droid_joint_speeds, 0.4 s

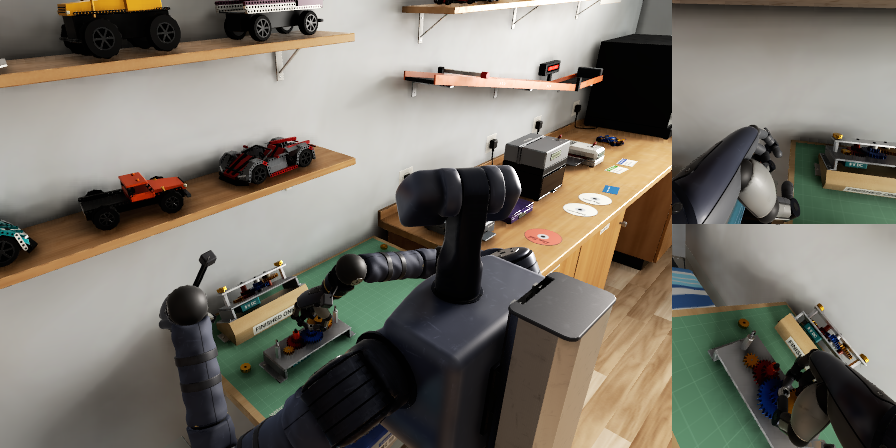R joints 60 30 -69 121 39 -85 54, 471 -21 64, 0 0 -100, 90 43 0, 4, tips 18 33 106, 18 59 108, 7 45 63, -10 43 56, -22 42 51. L joints 33 22 1 121 33 -101 56, 560 227 192, 26 -55 -79, -91 -42 0, 22, tips 16 -21 106, 17 -72 108, 6 -43 74, -10 -41 66, -21 -39 59. Torso joints 598. Base. Camera -296 554 848, 67 -59 -45, -67 -75 -3

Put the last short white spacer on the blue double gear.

[-0.03, 0.00, -0.02, -0.01, -0.04, 0.03, 0.00, 1.00, 0.000, 0.000, 0.000, 0.000, 0.000, 0.000, 0.000, 0.000, 0.000, 0.000, 0.000, 0.000, 0.000, 0.000, 0.000, 0.00, 0.00, 0.00, 0.00, 0.00, 0.00, 0.00, 0.77, 0.000, 0.000, 0.000, 0.000, 0.000, 0.000, 0.000, 0.000, 0.000, 0.000, 0.000, 0.000, 0.000, 0.000, 0.000, 0.000, 0.000, 0.000, 0.000]
